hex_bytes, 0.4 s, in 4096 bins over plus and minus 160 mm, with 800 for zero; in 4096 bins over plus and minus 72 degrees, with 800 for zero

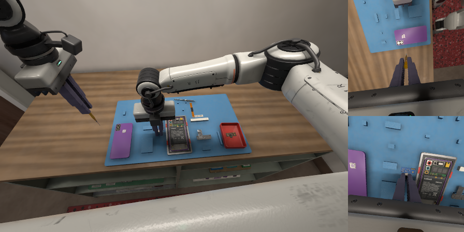R -62 485 265, 0 100 0, 100 0 9, 7. L -275 319 260, 0 100 0, 9 0 -100, 10. Base. Head -8 54. Camera 507, 0 81 58, 100 0 0

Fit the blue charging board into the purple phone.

7DD81C70D800800800F73800800800800800800FFF800800800800800
